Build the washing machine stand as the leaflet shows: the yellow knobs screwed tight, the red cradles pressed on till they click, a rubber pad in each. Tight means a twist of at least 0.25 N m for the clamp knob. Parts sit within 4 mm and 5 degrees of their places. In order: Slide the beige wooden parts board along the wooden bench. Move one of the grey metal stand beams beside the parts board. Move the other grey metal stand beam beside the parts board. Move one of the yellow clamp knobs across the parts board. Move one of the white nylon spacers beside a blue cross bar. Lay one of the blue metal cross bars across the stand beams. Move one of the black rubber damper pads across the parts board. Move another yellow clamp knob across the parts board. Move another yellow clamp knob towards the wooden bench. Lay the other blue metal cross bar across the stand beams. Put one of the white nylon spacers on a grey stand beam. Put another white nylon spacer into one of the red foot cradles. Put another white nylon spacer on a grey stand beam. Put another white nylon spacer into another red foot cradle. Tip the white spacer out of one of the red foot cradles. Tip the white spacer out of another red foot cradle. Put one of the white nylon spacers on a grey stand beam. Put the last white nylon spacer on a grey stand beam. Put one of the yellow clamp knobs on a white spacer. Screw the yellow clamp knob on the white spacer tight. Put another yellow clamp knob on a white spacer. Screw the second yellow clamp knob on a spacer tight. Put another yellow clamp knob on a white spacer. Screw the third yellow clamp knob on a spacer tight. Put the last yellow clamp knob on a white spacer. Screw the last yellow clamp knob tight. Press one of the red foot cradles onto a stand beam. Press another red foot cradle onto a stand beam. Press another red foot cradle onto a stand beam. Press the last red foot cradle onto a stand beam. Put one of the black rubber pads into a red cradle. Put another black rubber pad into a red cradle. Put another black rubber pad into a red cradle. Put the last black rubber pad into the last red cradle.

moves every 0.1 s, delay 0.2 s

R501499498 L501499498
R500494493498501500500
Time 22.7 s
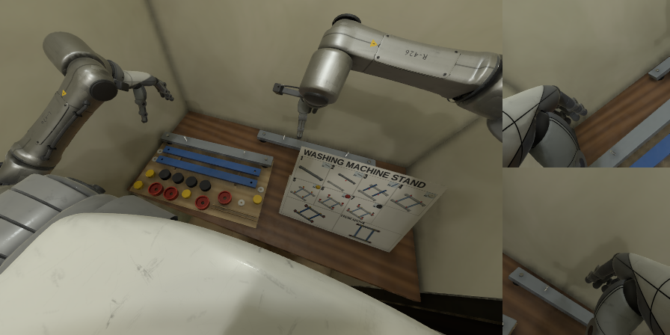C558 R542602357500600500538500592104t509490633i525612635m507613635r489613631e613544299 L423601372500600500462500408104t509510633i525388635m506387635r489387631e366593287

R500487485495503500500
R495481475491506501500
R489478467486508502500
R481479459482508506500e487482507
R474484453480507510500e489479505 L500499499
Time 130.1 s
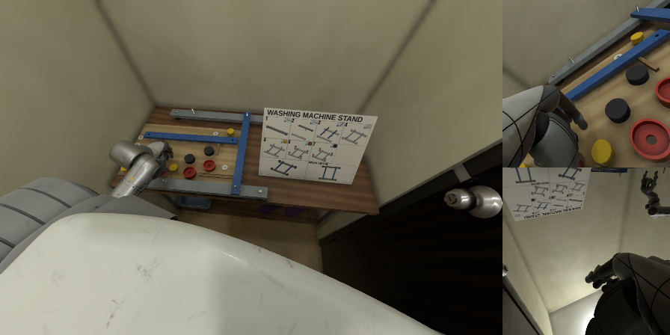C558 R571632213549418528441491580104t509490633i525612635m507613635r489613631e533604138 L412662357500600500498500400035t513485634i516414635m507453580r489456571e386622249

Lt500498500i500504500
Lt500497500
Li500504500
Lt500497500
Lt500498500i501504500
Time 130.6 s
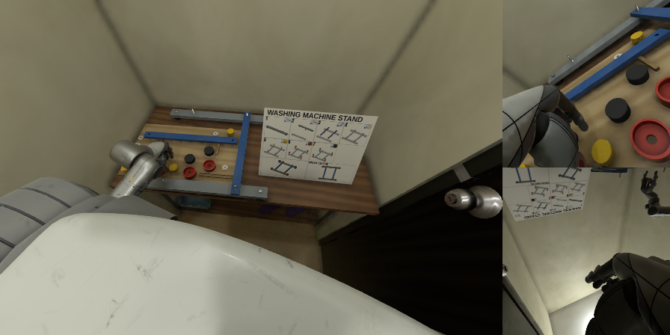C558 R571632213549418528441491580104t509490633i525612635m507613635r489613631e533604137 L412662358500600500498500400031t513483634i516418635m507453580r489456571e385622250

Lt500490498i501512498m500500498r500500498
L501505500t500499500i500499500m500500501r500501500
L502514501i499496500m500500501
L503520501r500500501
L502521501
L501518501
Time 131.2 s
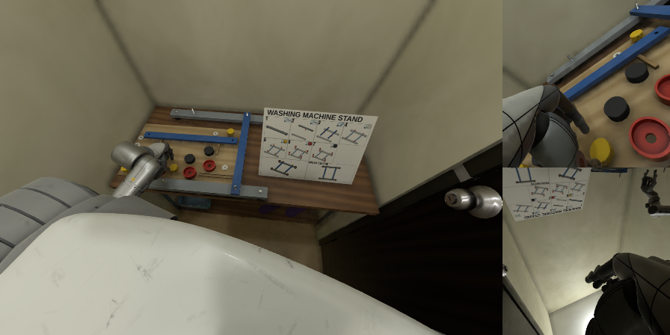C558 R571632213549418528441491580104t509490633i525612635m507613635r489613631e533604137 L412664358500600500498500400026t514479634i516420635m507453580r489457571e386623249

L501513500
L501508500
hold
L501500500
hold
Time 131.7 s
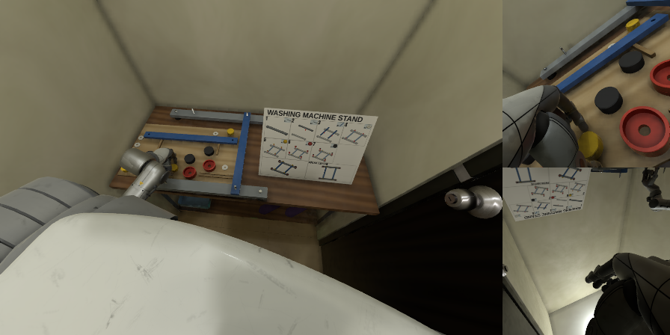C558 R571632213549418528441491580104t509490633i525612635m507613635r489613631e533604137 L413673358500600500498500400028t514480634i516419635m507453580r489457571e390625248

hold
Lt501496500i500503500
Lt501493500i500506500
Lt502490500i500509500
Lt501491500i500510500
Lt500490498i501510498m500500499r500500499
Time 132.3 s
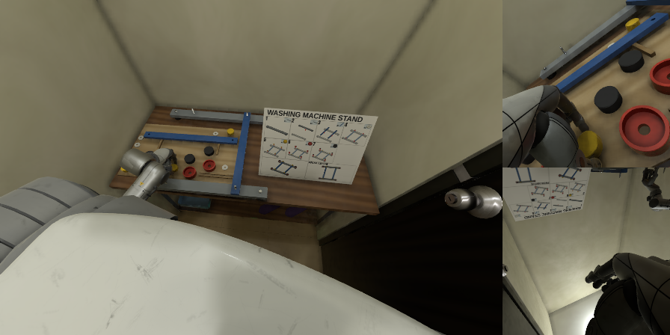C558 R571632213549418528441491580104t509490633i525612635m507613635r489613631e533604137 L413673358500600500498500400022t514475634i516422635m507453580r489457571e390625248

Lt502475492i504525492m500500497r500500497
Lt505461483i507538483m500500496
Lt504460482i506538482r500500497
L501496500t505459482i507541481m500500497r500500497
L501489500t504460482m500500497r500500497
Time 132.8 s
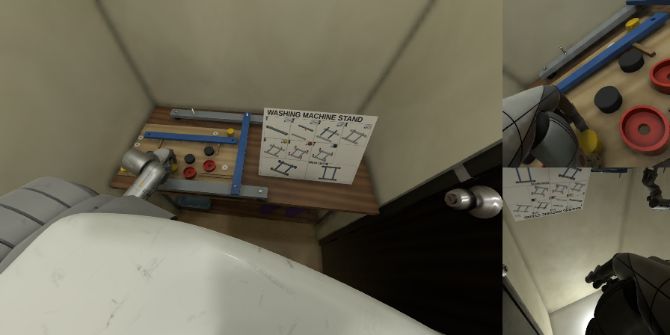C558 R571632213549418528441491580104t509490633i525612635m507613635r489613631e533604137 L413673358500600500498500400016t515471634i516426635m507453577r489456568e390625248

L504481502t504460483m500500497r500499497
L511474506t504460482m500500497r500499497
L524476514500501500500t505460482m500500497r500499497
L540487523500503500500t504460483m500500497r500499497
L552497529500504500500t504461483m500500497
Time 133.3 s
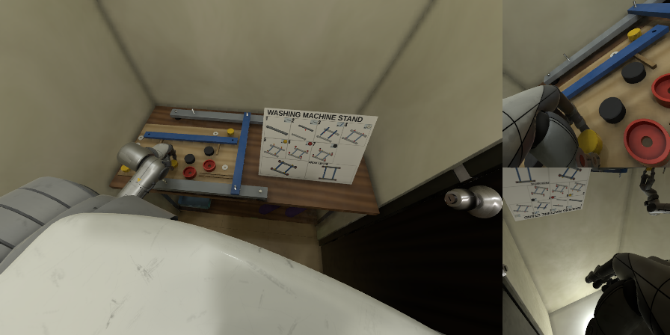C558 R571632213549418528441491580104t509490633i525612635m507613635r489613631e533604138 L416665359500600500498500400015t515471634i517426635m507453572r489455564e388624250

L557500530499504500500t504461483i506540482m500499497r500499498
L559501527500504500500t504461483r500499499
L560501522500504500500t504461483m500499499
L561501516500504500500t504461483
L561501512500504500500t504461483
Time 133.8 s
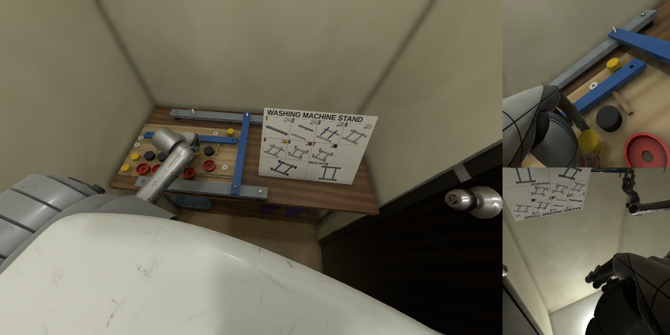C558 R571632213550418528441491580104t509490633i525612635m507613635r489613631e533604137 L442663373499600500491500400016t515471634i518426635m507452568r489454560e399632270

L555505508500503500500t504461483
L544512506501503500500t504461483
L528517503t505461483
L512516501t505461483
L503513499t505461483
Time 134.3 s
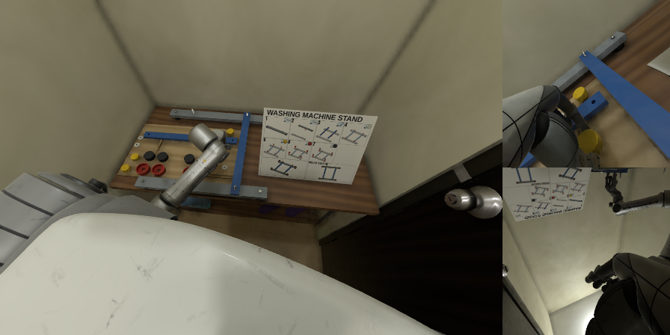C558 R571632213550418528441491580104t509490633i525612635m507613635r489613631e533604137 L469667378499600500485500401016t515471634i518426635m507452568r489454560e417638283

L500511499t505461483
L500508499t505461483
Lt505461483
Lt505461483
Lt505461483
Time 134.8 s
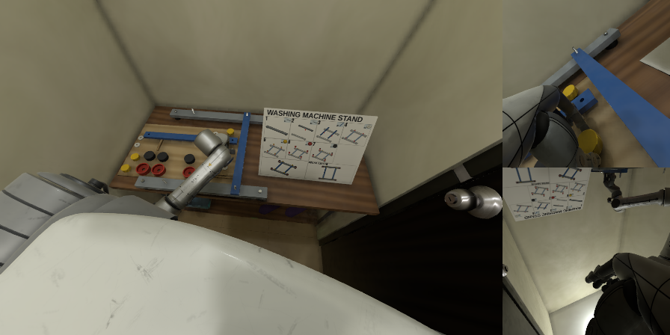C558 R571632213550418528441491580104t509490633i525612635m507613635r489613631e533604137 L471673378499600501485500401016t515471634i518426635m507452568r489454560e420639281

Lt505461483
Lt502479494i502522494
L499502500t500499500i500501500
Lt500501500i500499500
L499501500499500500500
L500497500t500500499i501500500
L500492500i501500500
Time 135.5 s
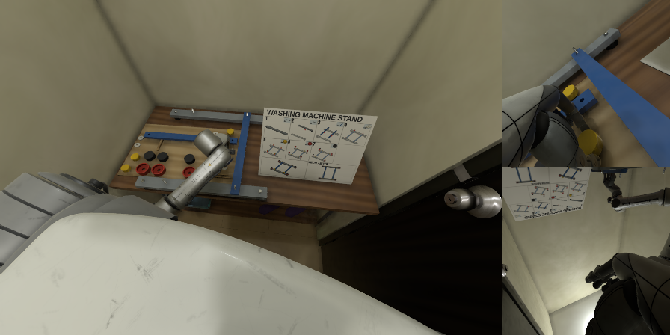C558 R571632213550418528441491580104t509490633i525612635m507613635r489613631e533604137 L471673379499600501485501401019t515473634i517424636m507452568r489454560e420639281

L496486499t499504500i500496500m500500501
L489480498500499501500t499509500i499492499m500501506r500502505
L474481495500497502500i498493500r500501506e481494497
L456488493500496502500t499504500i498497500m500500507r500501506
L443495491500494503500t500500501i499501500m500500506r500501506
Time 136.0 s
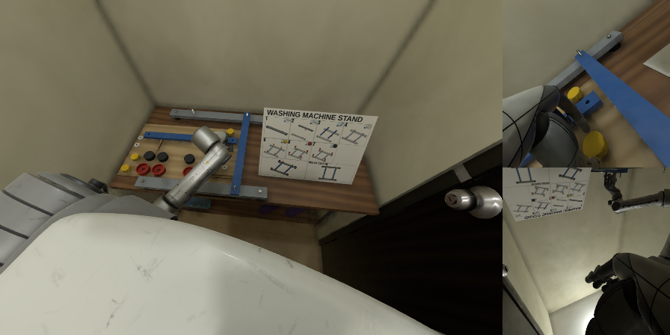C558 R571632213550418528441491580104t509490633i525612635m507613635r489613631e533604137 L469668378499600500486500401025t514477634i518419635m507452570r489454562e418638282

L437497490500494503500i500503500m500500505
L436497489500493504500t500499500r500501503
L436497489499492505500m500500502
L436497489499492505500r500500501
L437497489500493505500
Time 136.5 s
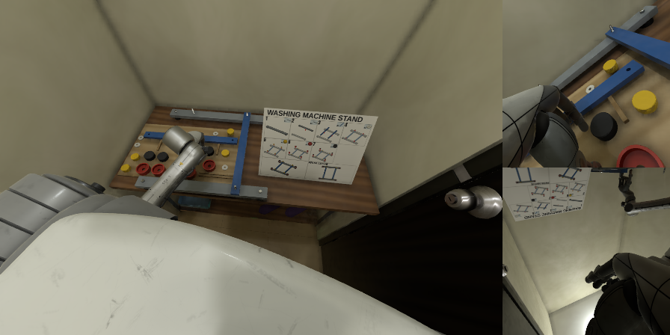C558 R571632213549418528441491580104t509490633i525612635m507613635r489613631e533604137 L441665374494600500496500400029t513481634i516418635m507453579r489456570e403633273

L437497488500493504500
L437497487500493504500
L436497487500493504500e475481478
L437497487500494504500
L437497487500494504500
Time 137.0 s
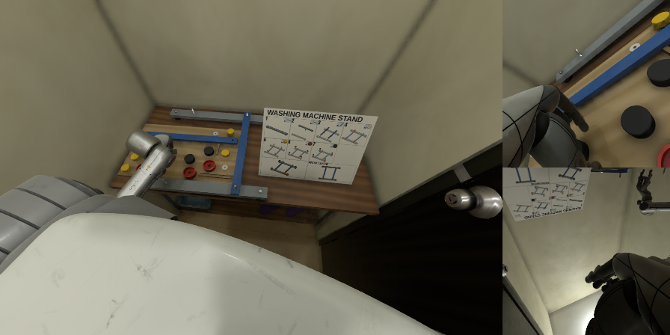C558 R571632213549418528441491580104t509490633i525612635m507613635r489613631e533604137 L407663368488599498509499400029t514480634i516418635m507453580r489456571e389626261

L437497486500494504500
L439497486500494504500
L444497487500495503500
L454497490500496503500
L467497493500497503500
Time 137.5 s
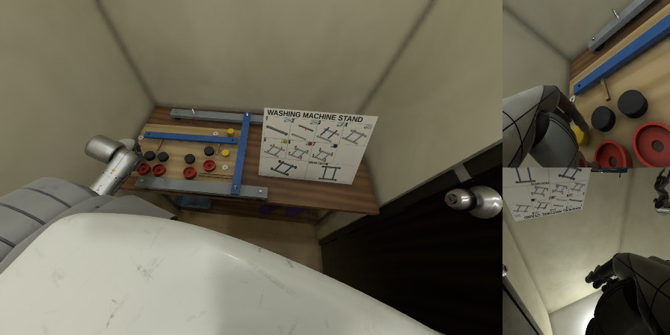C558 R571632213549418528441491580104t509490633i525612635m507613635r489613631e533604137 L374662361482598496519500402029t514480634i516418635m507453580r489456571e379616251

L481498496500498502500
L492499499
hold
hold
L502499500
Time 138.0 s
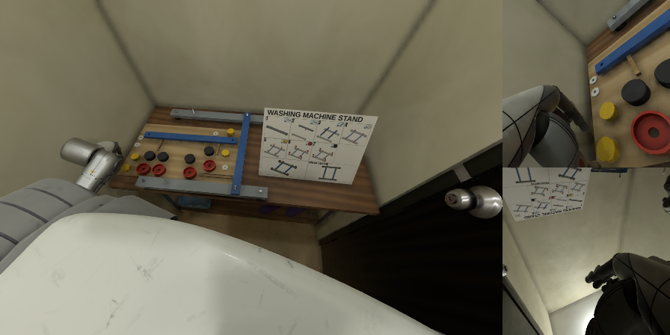C558 R571632213549418528441491580104t509490633i525612635m507613635r489613631e533604137 L358661358480598495524500403029t514480634i516418635m507453580r489456571e375611248

hold
L501501500
L502509501
L503518502
L502522501
L502521501
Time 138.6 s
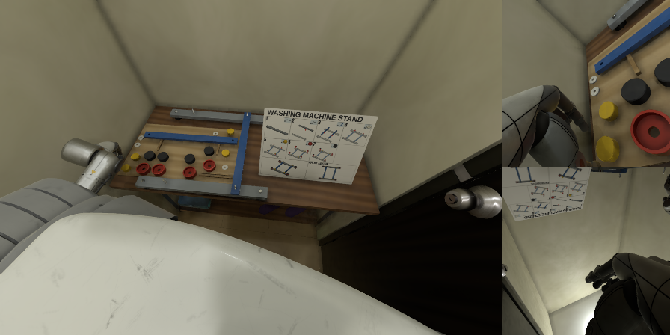C558 R571632213549418528441491580104t509490633i525612635m507613635r489613631e533604137 L358663358480598495524500403029t514480634i516418635m507453580r489456571e376612248

L501516500
L501510500
L501505500
hold
hold
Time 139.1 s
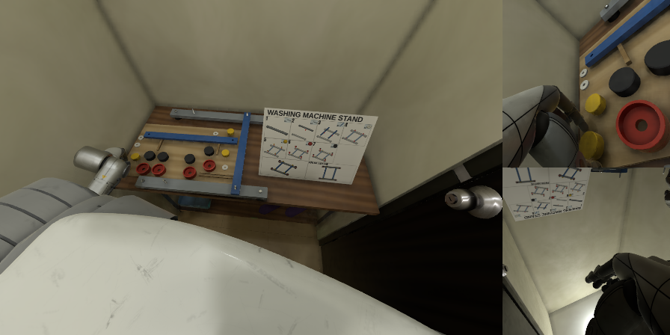C558 R571632213549418528441491580104t509490633i525612635m507613635r489613631e533604137 L358672358479598495524500403029t514480634i516418635m507453580r489456571e380616249

hold
Lt501497500i500504500
Lt501494500i500507500
Lt502491500i500510500
Lt502490501i500505500
Lt501495501i500501500
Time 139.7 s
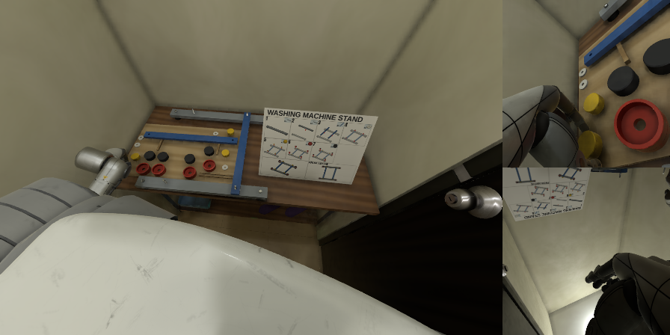C558 R571632213549418528441491580104t509490633i525612635m507613635r489613631e533604137 L358673358479598495524500403022t514476634i517423636m507453580r489456571e380617249

Lt501487496i502516495m500500498r500500499
Lt503472489i505532488m500500496r500500497
Lt504461483i507541481
L501496500t504461483m500500497r500500497
L501489500t505460483i505540481m500500497r500500497
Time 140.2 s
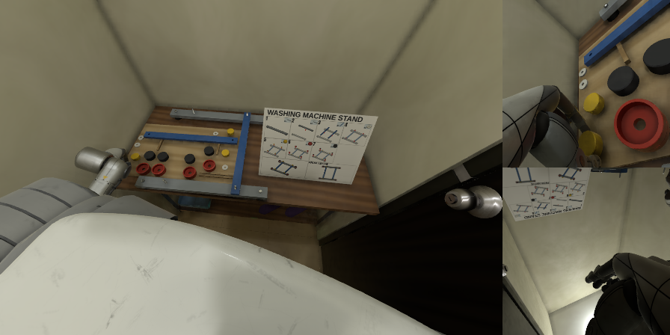C558 R571632213549418528441491580104t509490633i525612635m507613635r489613631e533604137 L358673358479598495524500403016t515473634i519427635m507453577r489456569e380617249

L504480504t505460483m500500497r500500497
L508473510499499500500t504461483m500500497r500500497
L516475523499498500500t504461483m500500497r500499497
L526487540500498500500t504462484i507539482m500500497r500499497
L534497551500497501500t504463485i507539483m500500497r500499497e512513552
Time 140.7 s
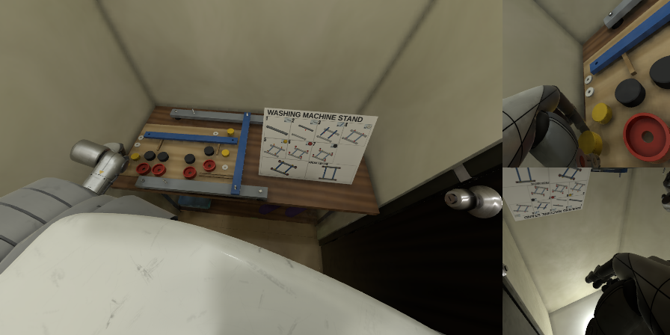C558 R571632213549418527441491580104t509490633i525612635m507613635r489613631e533604138 L360664361479598495525500403016t515472634i517427635m507453573r489456565e378615250

L536500555500497501500t504463485m500500497e517513557
L536500554500497500500t504463485i507538483m500499498r500499498
L536500553500497500500t503464485m500499498
L536500552500497500500t503465486i507537484r500498499
L537500553501497500500t503465486
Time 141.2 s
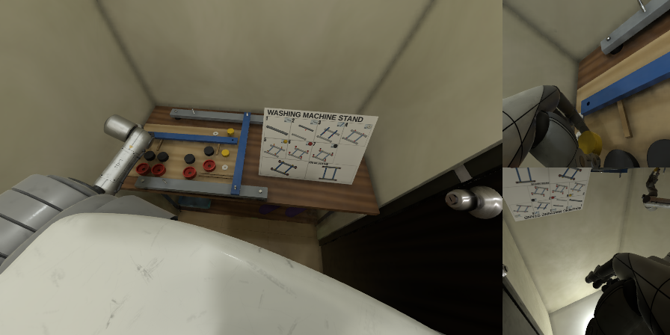C558 R571632212550418528441491580104t509490633i525612635m507613635r489613631e533604137 L377663386480598493530500405016t515472634i516427635m507452568r489455561e384620275

L536500553501497500500t503465486
L536501553501497500500t503465486
L532505547t503465486
L526511537501498501500t503465487i507536485
L517515523t503466487
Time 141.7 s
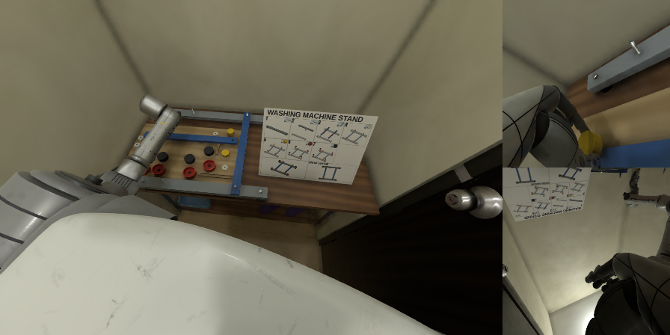C558 R571632212550418528441491580104t509490633i525612635m507613635r489613631e533604137 L395664414481598492535499406016t515472634i516427635m507452567r489453560e401621304

L508515509t503466487i507536485
L501513500t503466487
L500511498t502466487
L500508498t502466487
Lt502466487i506535486
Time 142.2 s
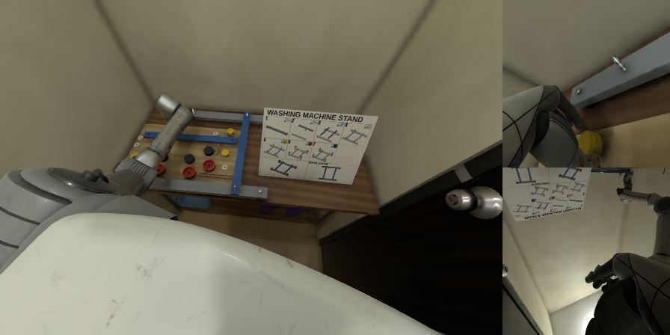C558 R571632212549418528441491580104t509490633i525612635m507613635r489613631e533604137 L400671422480598492537500407017t515472634i516427635m507452567r489453560e412620315

Lt502466487
Lt502466487
Lt502466487i504536485
Lt501482495i501519494
L501501499t500499500i499500500
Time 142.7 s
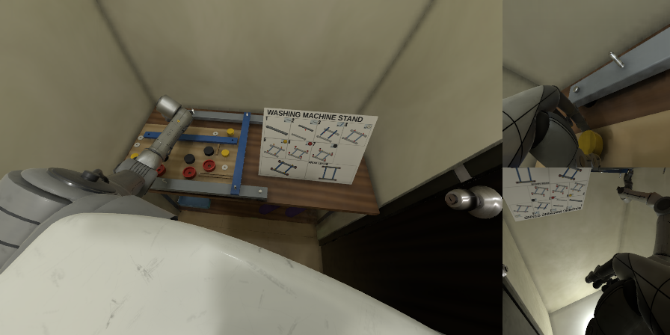C558 R571632213549418528441491580104t509490633i525612635m507613635r489613631e533604137 L400673422480598493537501407016t515472634i519427635m507452567r489453560e412621315

L501501499t500501500i501499500
L501500499
L501497499i501500500
L501493499t500500499i500499500
L500485499t499504499i500496500e493496500
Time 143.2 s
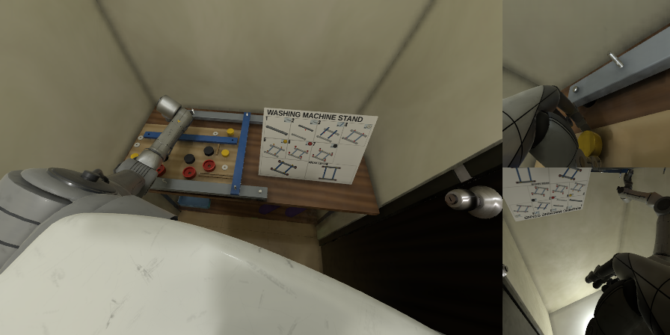C558 R571632213550418528441491580104t509490633i525612635m507613635r489613631e533604137 L400673422480598493537501407020t515474634i519425635m507452567r489453560e412621315

L500477498i500496500
L501467499m500500501
L501460499t500501501i499500500m500501506r500502505
L501460499i498501500m500502508
L501468499t500499501m500502508r500501506
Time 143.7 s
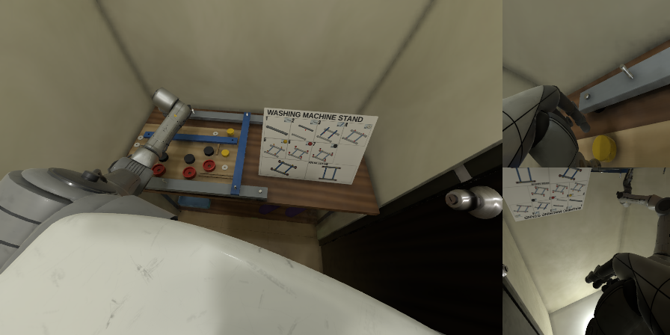C558 R571632212550418528441491580104t509490633i525612635m507613635r489613631e533604137 L401662422480598493536501407026t514478633i519421636m507452568r489453560e409619315

L500480499m500500506r500501506
L500490500m500499504r500501505
Lm500499503r500501504
Lr500501502
hold
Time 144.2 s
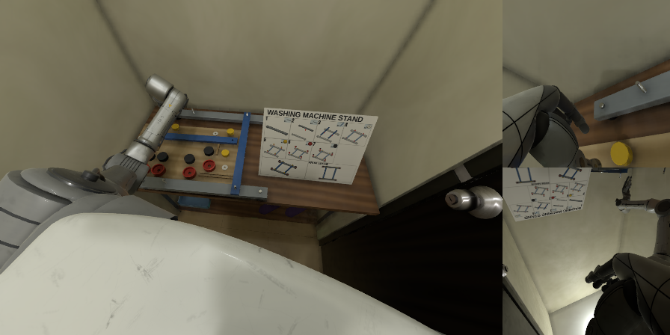C558 R571632212549418528441491580104t509490633i525612635m507613635r489613631e533604137 L400651422480598493537501407024t514477634i517422636m507453579r489456570e407617316

hold
L501499498
hold
L500498498
hold
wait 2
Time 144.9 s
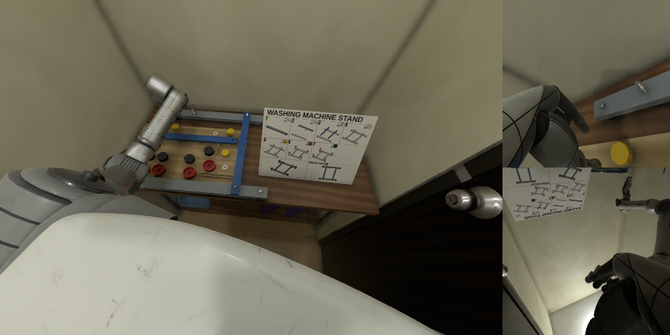C558 R571632212550418528441491580104t509490633i525612635m507613635r489613631e533604137 L400651422480598493537500407024t514477634i517422636m507453580r489457571e407616316

Lt500501500i500498500m499500501
Lt499508502i501490502m499499513r500501505
Lt497519502i503480502m498488535r499499526
Lt496527500i506474500m498457550r498471553
Lt496524497i507477497m500444540r498441553
Lm502454517r501441531
Lm502475502r501460506
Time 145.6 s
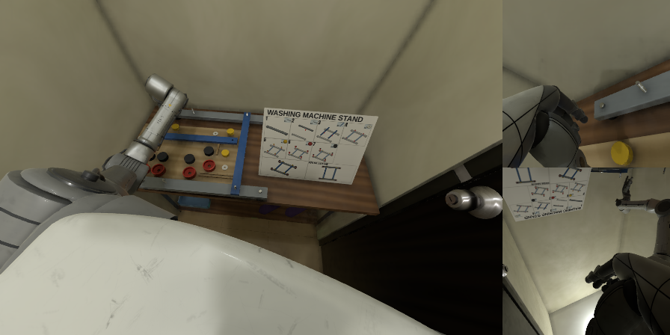C558 R571632212550418528441491580104t509490633i525612635m507613635r489613631e533604137 L400651422480598493537500407072t510500635i521396637m504427627r488444615e407616316

Lm501487499r501481498
Lm500493500
L505500495500502499500t501495501i500501500m500507501r500503499
L513503488500507497500t501491501i500504500m500513501r500510500
L523507479501513494500t502489501i500506500m500512500r500512500
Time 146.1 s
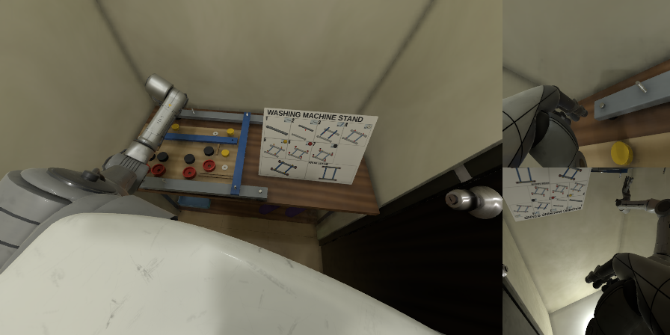C558 R571632212550418528441491580104t509490633i525612635m507613635r489613631e533604137 L401651422480598493536500407104t509510633i525391636m507388635r488388631e407616316

L533511471501519491500t502490500i501504499m500509500r500511500
L538513467501521490500t502491500i501503498m500509500r500510500e485513464
L539513467501522490500t502491500i500504499m500510500r500510500
L533511471501519491500t502490500i500507500m500511500r500511500
L525509479500514493500t502490500i500509500m500511500r500511500
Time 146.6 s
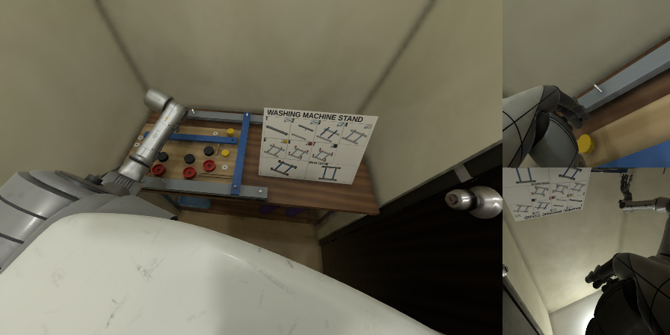C558 R571632213550418528441491580104t509490633i525612635m507613635r489613631e533604137 L415656410491600498509499400075t511494634i525400636m506407636r488406631e402622304

L516505487500508495500t502491500i500510500m500505500r500505500
Lt501492500i500509500m500505500r500505500
L502500498t500498500i500510500
Lt500497500i500505500
Li500505500
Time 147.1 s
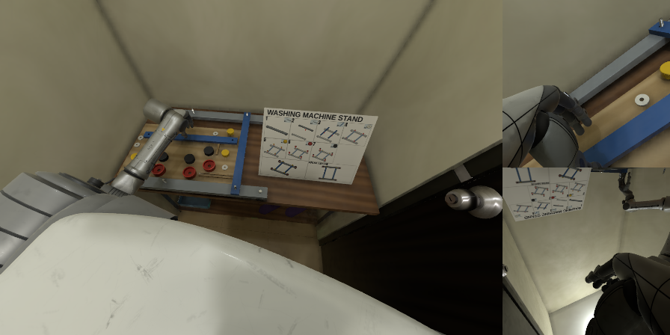C558 R571632213550418528441491580104t509490633i525612635m507613635r489613631e533604137 L425660402499600500491500400048t514480634i525414636m506419636r488418631e399625295

L501505500500501500500t500494499i500504499m500502499
L501515500500501499500t500500499i500502500m500500499
L501522500t500501500m500499500
L501523499
L501519499
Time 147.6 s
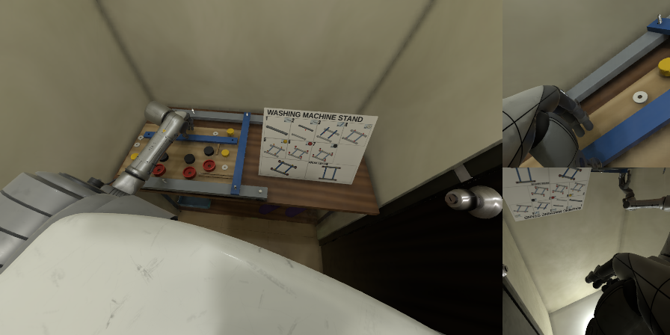C558 R571632213550418528441491580104t509490633i525612635m507613635r489613631e533604137 L425664403500600500490500400040t514477634i525421636m506421635r488420631e399625294

L500514499
L500508500
hold
hold
hold
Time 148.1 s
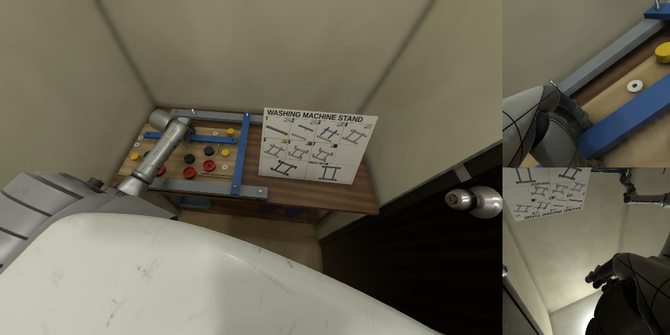C558 R571632213550418528441491580104t509490633i525612635m507613635r489613631e533604137 L425672403500600500490500400042t514479634i525420636m506420636r488420631e402627293

L501499499
Lt500498500i500504500m500502500r500502500
Lt501495500i500507500m500506500r500505500
Lt501492500i500507499m500509499r500508500
Lt502490500i500502499m500506499r500505500
Lt500494498i499506498m500501499r500506500
Lt502477493i498515496m500505498r500504499
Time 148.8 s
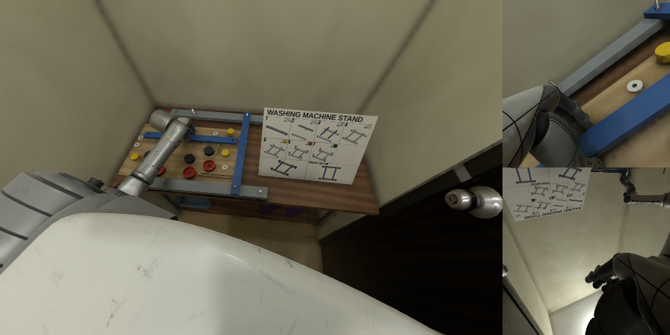C558 R571632213549418528441491580104t509490633i525612635m507613635r489613631e533604137 L425672403500600500490500400034t514475634i525425636m506425636r488425631e402627293

Lt504463485i498523493m500510496r500506498
Lt505459483i498524492m500512496r500507498
L501497499t505458483i498525492m499512496
L501491499t505459483
L500485499500502500500t505459482
L499481498500508500500t505458482i496524491
L498480496501515500500t504460483i496523491m500511496
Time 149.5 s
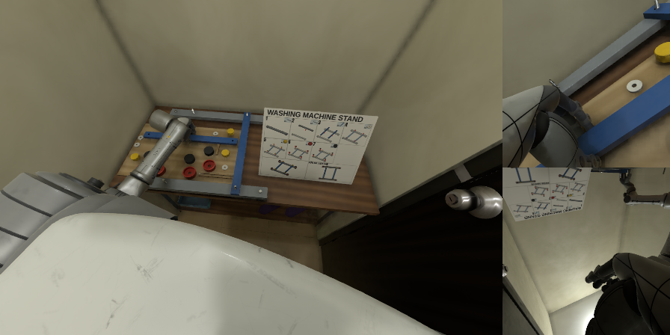C558 R571632212549418528441491580104t509490633i525612635m507613635r489613631e533604137 L425671402500600500490500400030t515473634i526428636m506427635r488427632e402627293

L497482493500523500500t504461484i497523492
L495484491500530500500t504462485
L494486490500533500500t504462485m500510496
L493487488500533500500t504462485i497522492
L494488488500533499500t504463485
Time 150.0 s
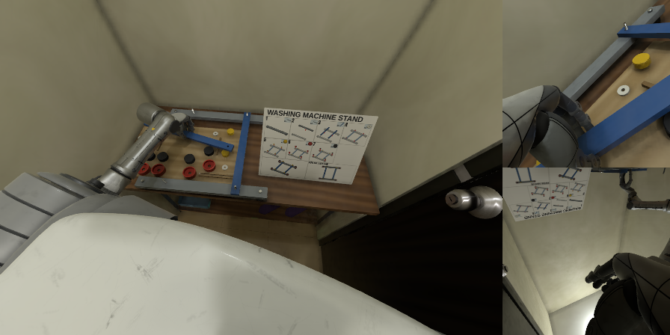C558 R571632213549418528441491580104t509490633i525612635m507613635r489613631e533604137 L423663400500600500460500408030t515473634i526428636m507427635r488427632e389618294

L494489489500533499500t504463485e484473513
L495490490499532499500t504463485
L495490491499533500500t504463485
L495490491499533500500t504463485
L495490490500533500500t504463485
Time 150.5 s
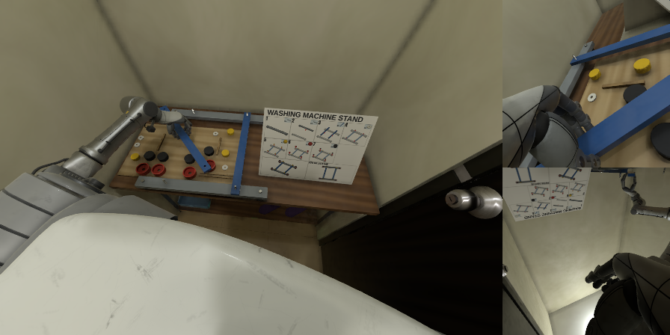C558 R571632212549418528441491580104t509490633i525612635m507613635r489613631e533604137 L420659395500600500416500445030t515473634i525428636m507427635r488427632e378603299

L495490490500531499500t504463485
L495491491499527500500t504463485
L497492494499521500500t504462485
L498494496499514500500t504462485
L499496497499507500500t504462485
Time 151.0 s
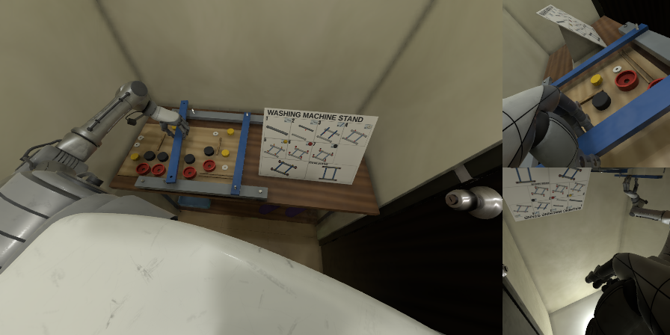C558 R571632212549418528441491580104t509490633i525612635m507613635r489613631e533604137 L417656390500600501400500497030t515473634i525428636m507427635r488427632e378595308

Lt504463485
Lt504462485
Lt504462485
L502498499t503462485m499510497
L503503500t503463485
